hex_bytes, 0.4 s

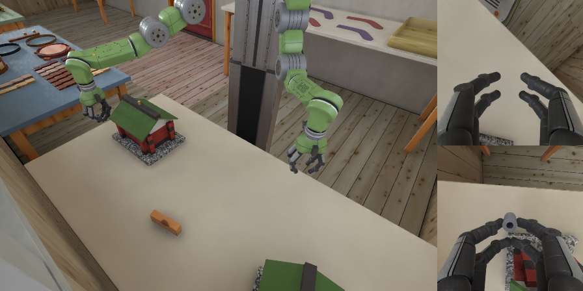R -517 668 857, 0 100 -1, 58 1 81, 16, tips 18 -16 146, 18 16 146, -18 7 142, -18 -6 142. L 293 645 558, 0 100 0, 100 0 -3, 33, tips 19 25 146, 18 -24 147, -18 -25 147, -18 25 146. Base. Camera 756, 0 70 72, 100 0 0

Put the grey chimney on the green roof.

5D07EC41C7F97FF81FFC1800800800800800800800800800800800800800800800800800800BD3800800800800800800800800800800800800800800800
